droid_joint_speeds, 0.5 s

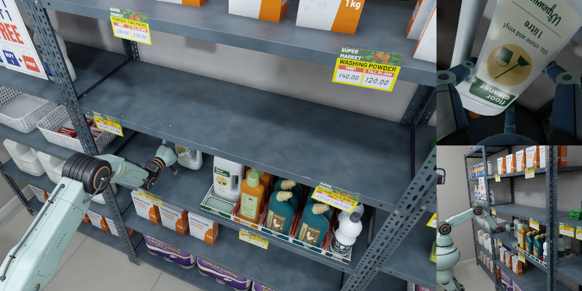R joints -4 60 81 11 -58 -96, 816 14 141, 100 -9 1, 9 100 0, 101, tips 0 -63 146, 47 31 147, -48 30 146. Torso joints 313. Base. Camera -35 -556 1071, 66 30 -69, 42 -91 0

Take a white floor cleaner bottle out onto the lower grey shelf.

[0.00, 0.00, 0.00, 0.00, 0.01, 0.02, 0.21, 0.000, -0.051, -0.001, 0.022, 0.031, 0.000, -0.016, 0.024, 0.000, 0.000, 0.000, 0.000, 0.000]
